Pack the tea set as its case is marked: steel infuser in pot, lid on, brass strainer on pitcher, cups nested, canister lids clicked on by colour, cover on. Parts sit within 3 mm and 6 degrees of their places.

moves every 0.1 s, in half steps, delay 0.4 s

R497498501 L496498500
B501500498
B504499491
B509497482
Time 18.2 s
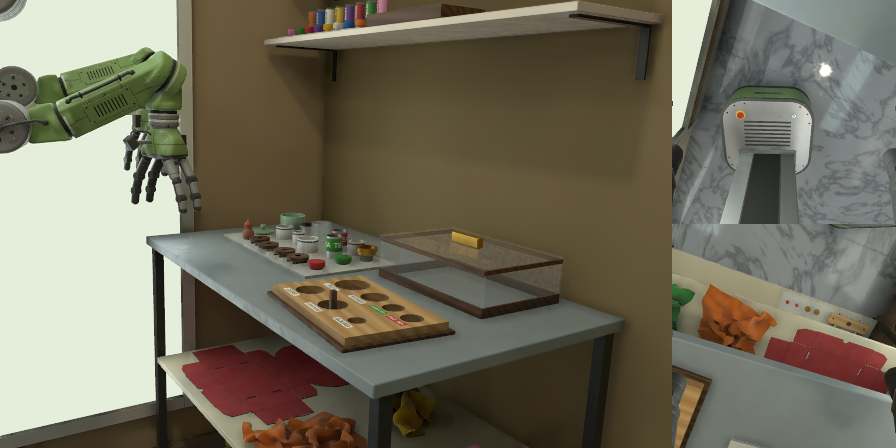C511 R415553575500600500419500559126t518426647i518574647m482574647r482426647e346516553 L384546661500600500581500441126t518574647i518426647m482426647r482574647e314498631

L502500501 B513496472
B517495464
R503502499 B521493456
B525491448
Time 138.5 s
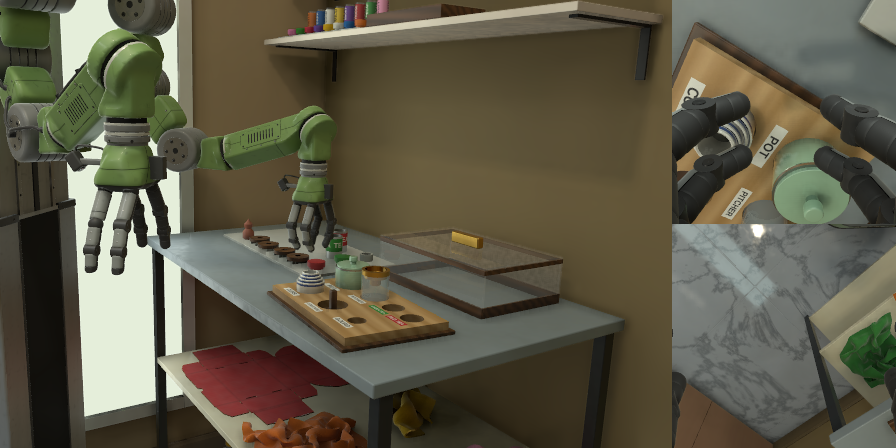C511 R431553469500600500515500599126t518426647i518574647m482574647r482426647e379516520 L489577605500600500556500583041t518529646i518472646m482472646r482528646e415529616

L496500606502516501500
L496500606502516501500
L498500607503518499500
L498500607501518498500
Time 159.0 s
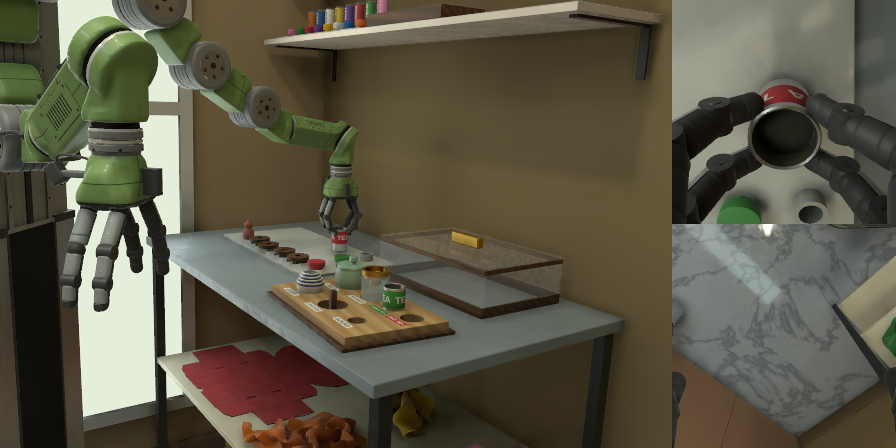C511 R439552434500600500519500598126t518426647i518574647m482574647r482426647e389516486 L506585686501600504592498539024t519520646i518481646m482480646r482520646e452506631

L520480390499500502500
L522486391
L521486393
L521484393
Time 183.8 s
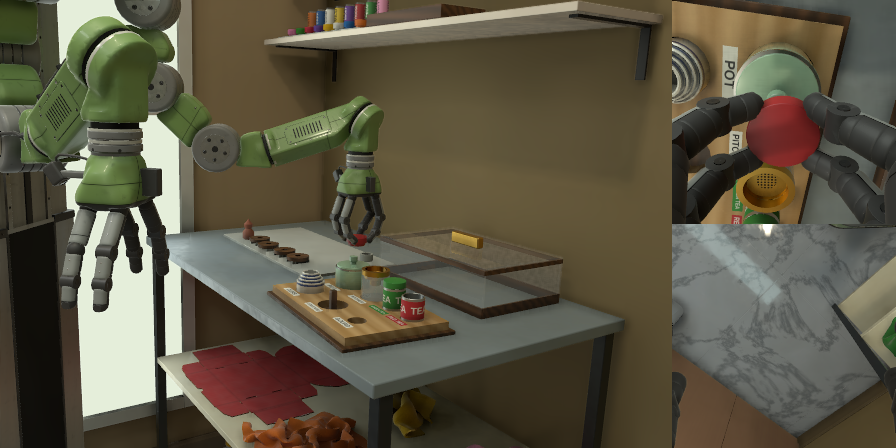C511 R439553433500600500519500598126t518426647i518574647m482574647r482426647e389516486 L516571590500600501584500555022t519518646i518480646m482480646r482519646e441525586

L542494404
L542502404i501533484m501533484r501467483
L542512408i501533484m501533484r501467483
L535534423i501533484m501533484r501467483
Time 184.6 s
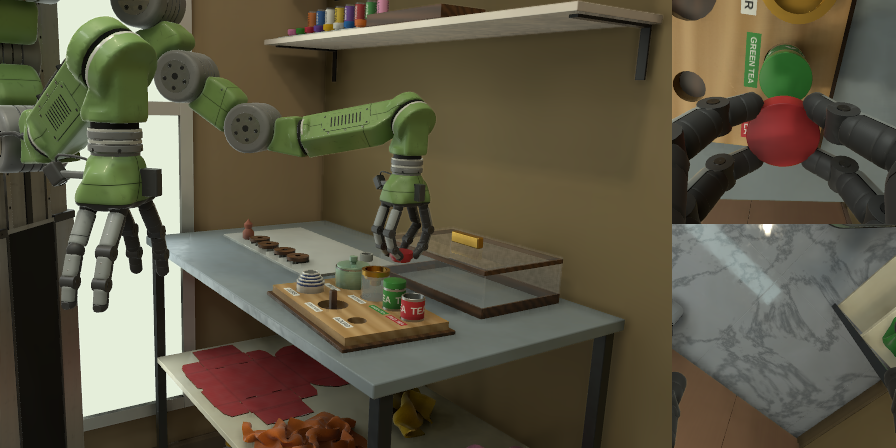C511 R439553433500600500519500598126t518426647i518574647m482574647r482426647e389516486 L536569548499600501584500555022t519518646i518480646m482480646r482519646e462512569

Li502533483m502533484r502467483
Lt498478490i502533483m502533484r502467483
Li502533483m502533484r502467483
Li502533483m502533484r502467483
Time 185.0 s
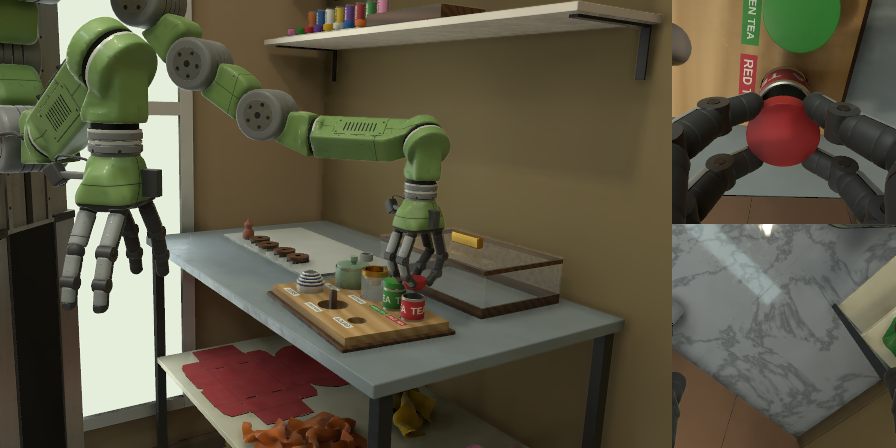C511 R439553433500600500519500598126t518426647i518574647m482574647r482426647e389516486 L540580539499600501584500555022t519518646i518480646m482480646r482519646e468507564

Li502533483m502533484r502467483
L498498503i502533483m502533484r502467483
L499498506i502533483m502533484r502467483
Li502533483m502533484r502467483
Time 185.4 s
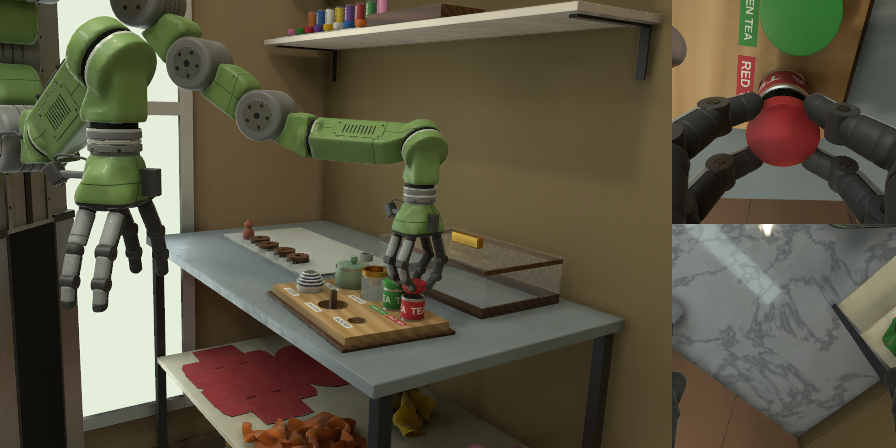C511 R439553433500600500519500598126t518426647i518574647m482574647r482426647e389516486 L540581539500600500584500555022t519518646i518480646m482480646r482519646e467507564

Li502533483m502533484r502467483
Li502533483m502533484r502467483
Li502533483m502533484r502467483
L497500501i502533483m502533484r502467483
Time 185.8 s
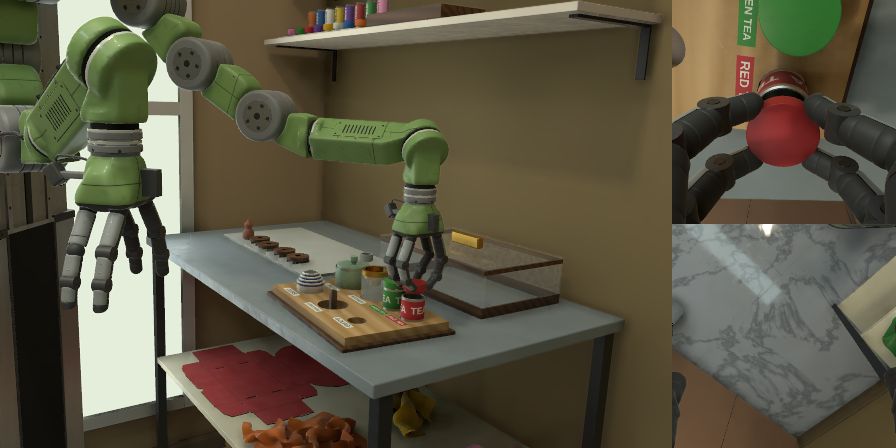C511 R439553433500600500519500598126t518426647i518574647m482574647r482426647e389516486 L540581540500600500584500555022t519518646i518480646m482480646r482519646e467507564

L497504501i502533483m502533484r502467483
L494508501i502533483m502533484r502467483
L496508502i502533483m502533483r502467482
L497508501i502533483m502533483r502467482
L497510501i502533483m502533484r502467483
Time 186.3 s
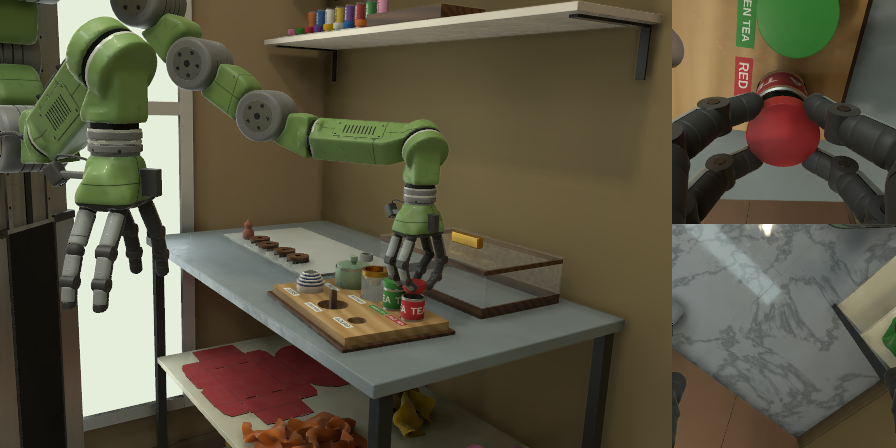C511 R439553433500600500519500598126t518426647i518574647m482574647r482426647e389516486 L540581540500600500584500555022t519518646i518480646m482480646r482519646e467507564

L497514501t499480491i502530485m502530486r502470485
L499516502t499485494i502524490m502523490r502477490
L498522503i502524490m502524490r502477490
L495530504t499482493i502528488m502527488r502473488
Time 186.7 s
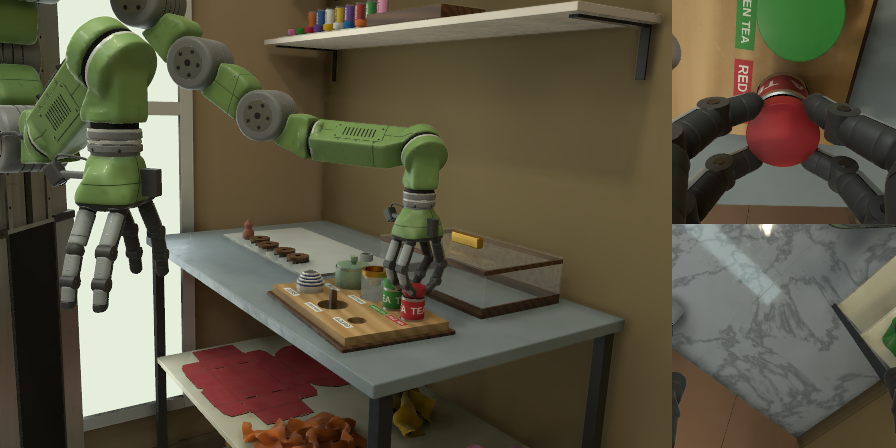C511 R439553433500600500519500598126t518426647i518574647m482574647r482426647e389516486 L540584540500600500584500555022t519518646i518480646m482480646r482519646e468507564

L493534503t500479491i500531486m500530487r500470486
Lt500477489i500534483m500533484r500467483
hold
hold
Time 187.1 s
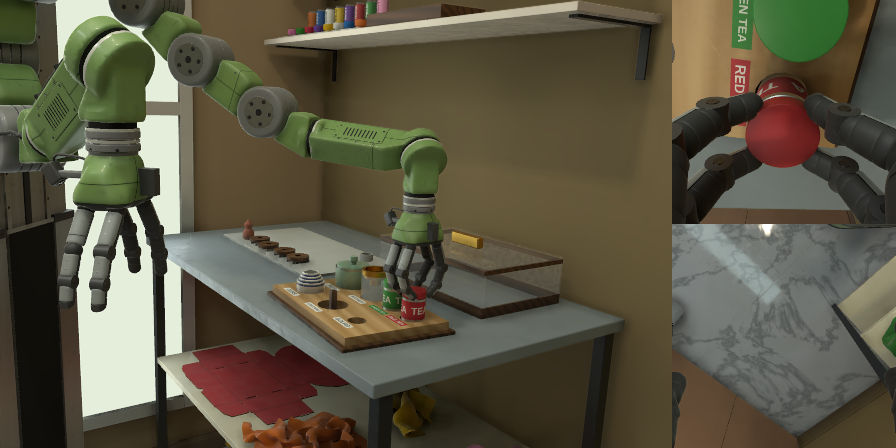C511 R438552433500600500519500598126t518426647i518574647m482574647r482426647e389516486 L541585540501600500584499555023t519518646i518480646m482479645r482519646e469506564

L495514504m500532485r500468484
L495498504
L496492502
L496488502
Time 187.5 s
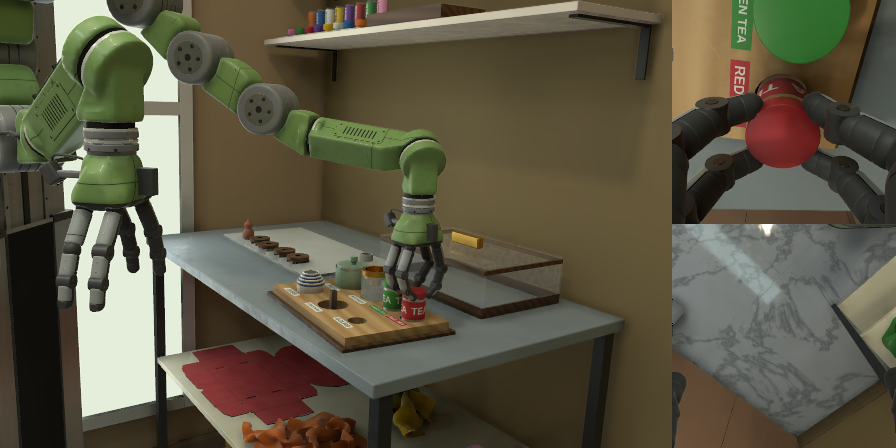C511 R438552433500600500519500598126t518426647i518574647m482574647r482426647e389516486 L540585540501600500584499555021t520517645i518480645m482480645r482518645e470505563

Lt498481492i500530486m500529487r500471486
Lt498485494i500524490m500523491r500477490
L496494502
Lt499484494
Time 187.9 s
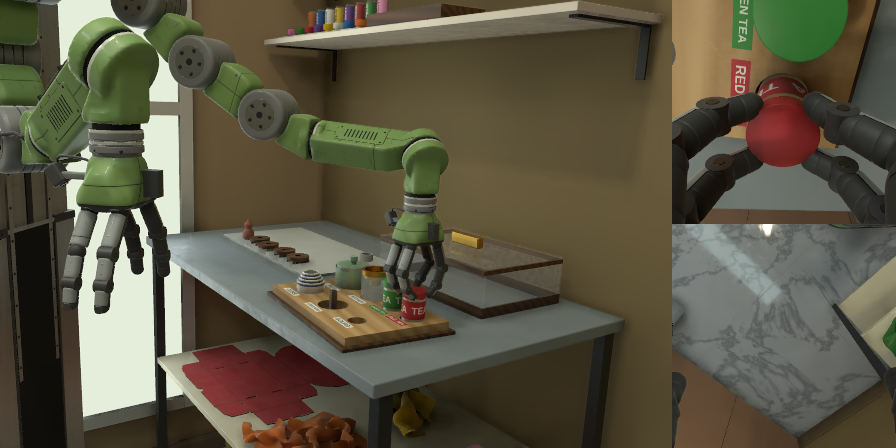C511 R440553433500600500519500598126t518426647i518574647m482574647r482426647e389516486 L541584540500600500584500555021t520517645i518480645m482480645r482519646e468507564

hold
hold
L499502502
L496506502t499488495i500518493m500518493r500482493
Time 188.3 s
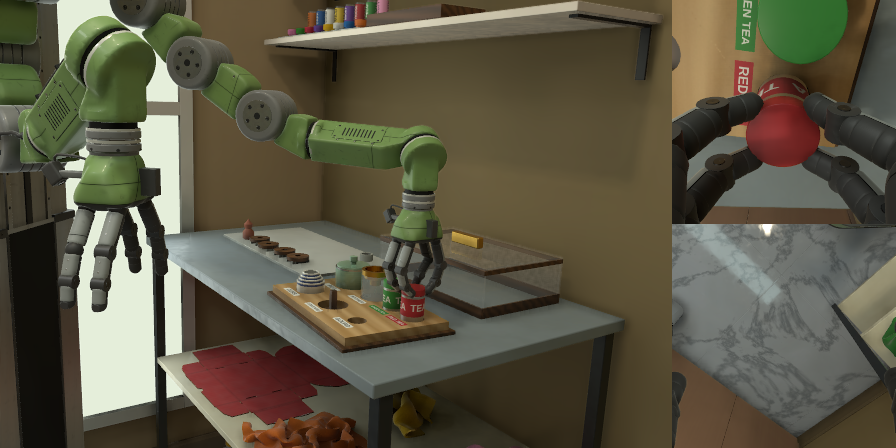C511 R439552433500600500519500598126t518426647i518574647m482574647r482426647e389516486 L540583540500600500584500555022t519518646i518480646m482480646r482519646e468507564

L496504502t500496498i500506498m500506498r500494498
Lt500501500i500499500m500499500r500501500
Lt500501500i500499500m500499500
L497500501t500501500i500499500m500499500r500501500
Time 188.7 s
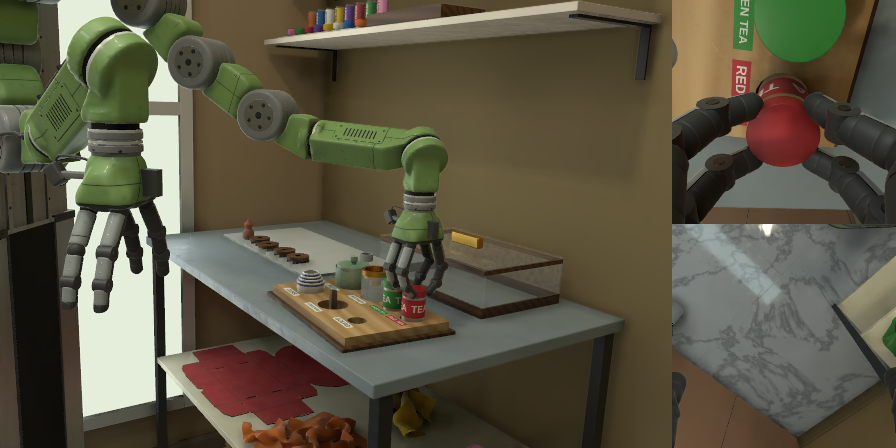C511 R439553433500600500519500598126t518426647i518574647m482574647r482426647e389516486 L540584540500600500584500555022t519518646i518480646m482480645r482519646e468507564

Lt500502500i500498500m500498500r500502500
Lt499507500i500494500m500495500r500505500
Lt499509500i500492500m500492500r500508500
Lm500494500
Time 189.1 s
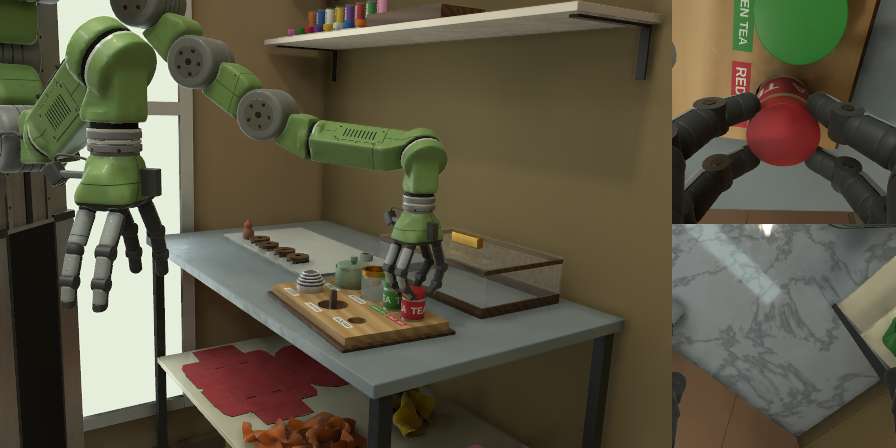C511 R439553433500600500519500598126t518426647i518574647m482574647r482426647e389516486 L540585540500600500584500555027t520520646i518478646m482477646r482521646e468507564

Li500498500m500498500r500503500
L496496502t500500501i500500501m500500501
L496482502
L495466509
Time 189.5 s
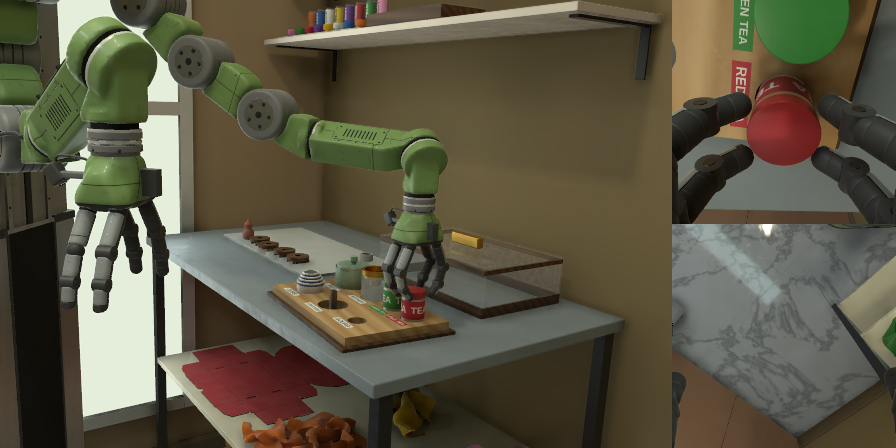C511 R439553433500600500519500598126t518426647i518574647m482574647r482426647e389516486 L540585540500600500584500555043t519529646i518471646m482471646r482529646e468507564

L482456533
L464458562t500497500i500503500m500503500r500498501
L452470583t500496499i500506499m500506499r500496500
L447482594t500488496i500517495m500517495r500484496
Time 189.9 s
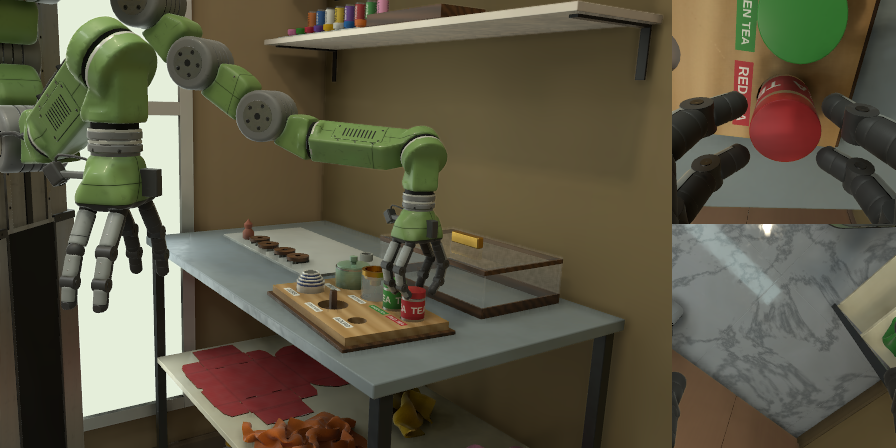C511 R439553433500600500519500598126t518426647i518574647m482574647r482426647e389516486 L540581540500600500584499555043t519529647i518471647m482470647r482529646e467508564

L447492599t500498499i500503499m500503499r500497499
L447498599t500503501i500496501m500496501r500502501
L447500599
L445500598
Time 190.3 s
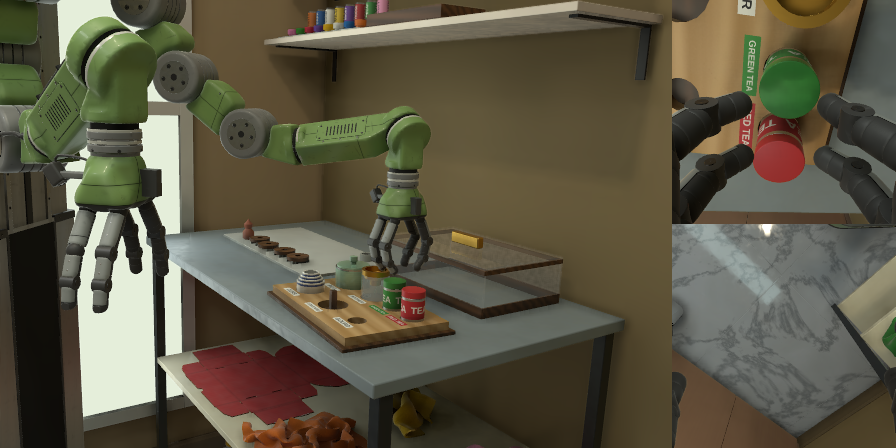C511 R439553433500600500519500598126t518426647i518574647m482574647r482426647e389516486 L532575553501600500584499555035t519526646i518475646m482475646r482526646e458516571

L445498598
L445500598r500501500
L447500599
L447500599
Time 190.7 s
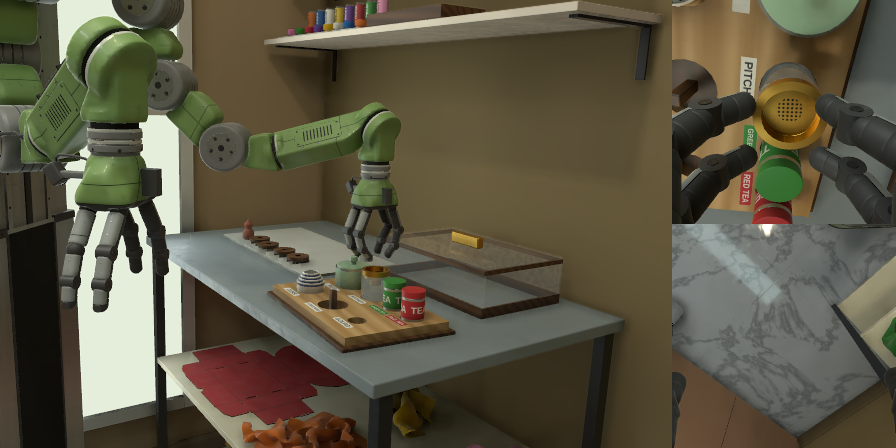C511 R439553433500600500519500598126t518426647i518574647m482574647r482426647e389516486 L521574574501600500584499555035t519526646i518475646m482475646r482525646e446524580

L447498599502502501500
L446500596
L446500596
L446500596
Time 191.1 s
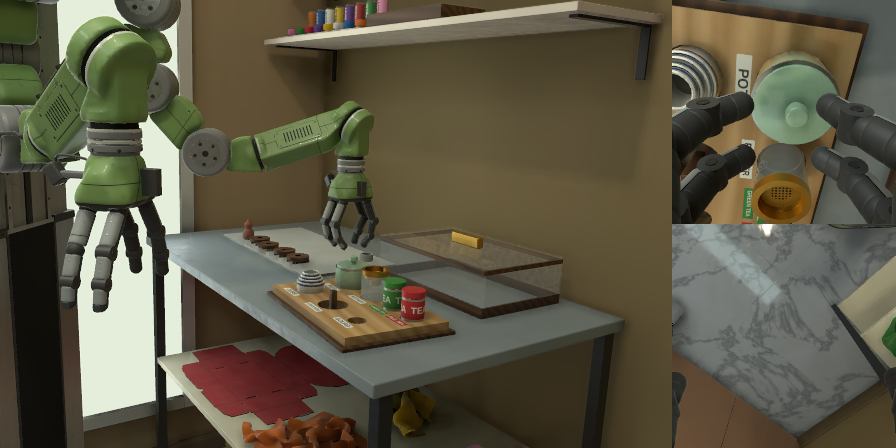C511 R439553433500600500519500598126t518426647i518574647m482574647r482426647e389516486 L509574595501600500584499555036t519526646i518474646m482474646r482526647e434528587

L446498596
L446498596
L446498596
L446498596
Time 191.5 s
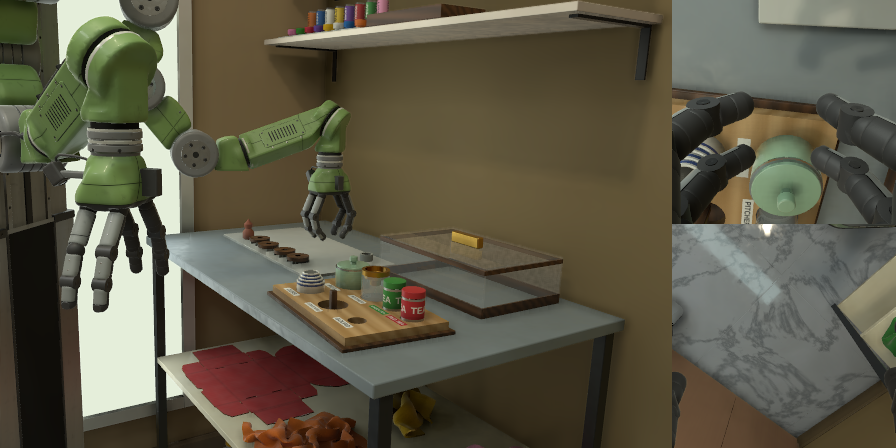C511 R439553433500600500519500598126t518426647i518574647m482574647r482426647e389516486 L497574615501600500584499554036t519526646i518474646m482474646r482526647e426529591

L446498596
L448498597
L448498597
L446498596
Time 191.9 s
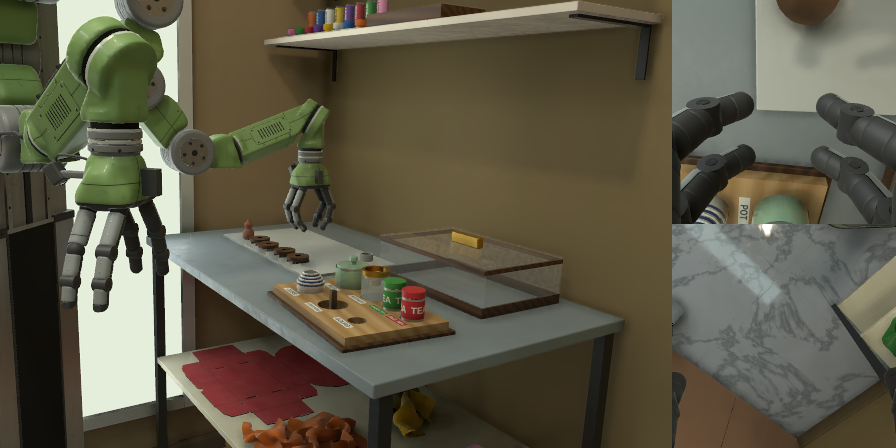C511 R439553433500600500519500598126t518426647i518574647m482574647r482426647e389516486 L485573636501600500584499554036t519526646i518474646m482474646r482526647e422528594

L446498596
L446496596
L447496594
L447498594
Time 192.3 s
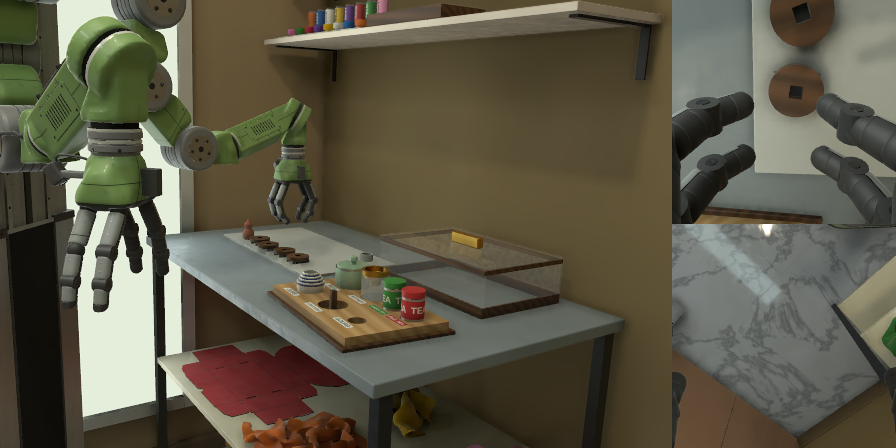C511 R439553433500600500519500598126t518426647i518574647m482574647r482426647e389516486 L472573659501600499584500554036t519526646i518474646m482474646r482526647e422526603

L447498594
L447496594
L446498596
L447502594
